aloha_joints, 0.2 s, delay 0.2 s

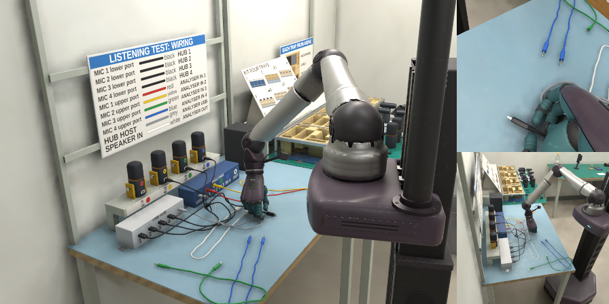R joints 76 78 40 86 -40 55 -106, 334 -298 4, -19 -24 -95, 7 96 -26, 6, tips 18 32 107, 18 62 108, 6 43 74, -10 40 66, -21 39 59. Torso joints 774. Base. Camera 62 1009 729, 26 -90 -35, -96 -27 -4
[1.332, 1.355, 0.697, 1.498, -0.697, 0.968, -1.849, 0.06, 0.018, 0.032, 0.107, 0.018, 0.062, 0.108, 0.006, 0.043, 0.074, -0.010, 0.040, 0.066, -0.021, 0.039, 0.059, 0.774, 0.000, 0.000, 0.000]

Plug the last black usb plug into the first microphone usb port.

[1.332, 1.362, 0.693, 1.493, -0.699, 0.964, -1.853, 0.06, 0.018, 0.031, 0.107, 0.018, 0.062, 0.108, 0.006, 0.043, 0.074, -0.010, 0.040, 0.066, -0.021, 0.039, 0.059, 0.774, 0.000, 0.000, 0.000]
